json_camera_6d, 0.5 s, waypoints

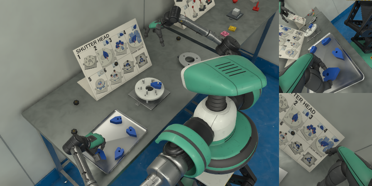R 81 -290 1492, 0 66 75, -75 -49 44, 96, tips 15 -12 123, 23 106 124, 6 106 125, -10 40 66, -21 39 60. L -184 266 1236, -1 66 75, -56 61 -55, 18, tips 15 -22 124, 15 -67 125, 7 -44 64, -10 -40 57, -21 -41 52. Base. Camera 1152, 0 -66 -75
{"right": {"position": [0.081, -0.290, 1.492], "rotation": [-0.656, 0.566, -0.499, -0.755, -0.490, 0.436], "gripper": 0.096, "thumb": [0.015, -0.012, 0.123], "index": [0.023, 0.106, 0.124], "middle": [0.006, 0.106, 0.125], "ring": [-0.010, 0.040, 0.066], "little": [-0.021, 0.039, 0.060]}, "left": {"position": [-0.184, 0.266, 1.236], "rotation": [0.826, 0.431, -0.365, -0.564, 0.615, -0.551], "gripper": 0.018, "thumb": [0.015, -0.022, 0.124], "index": [0.015, -0.067, 0.125], "middle": [0.007, -0.044, 0.064], "ring": [-0.010, -0.040, 0.057], "little": [-0.021, -0.041, 0.052]}, "base": [0.000, 0.000, 0.000]}

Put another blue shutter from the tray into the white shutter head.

{"right": {"position": [0.081, -0.290, 1.493], "rotation": [-0.656, 0.566, -0.500, -0.755, -0.490, 0.436], "gripper": 0.096, "thumb": [0.015, -0.012, 0.123], "index": [0.023, 0.106, 0.124], "middle": [0.006, 0.106, 0.125], "ring": [-0.010, 0.040, 0.066], "little": [-0.021, 0.039, 0.060]}, "left": {"position": [-0.117, 0.158, 1.270], "rotation": [0.990, 0.116, -0.086, -0.144, 0.740, -0.657], "gripper": 0.004, "thumb": [0.016, -0.037, 0.121], "index": [0.017, -0.054, 0.122], "middle": [0.007, -0.045, 0.062], "ring": [-0.010, -0.043, 0.056], "little": [-0.021, -0.041, 0.052]}, "base": [0.000, 0.000, 0.000]}
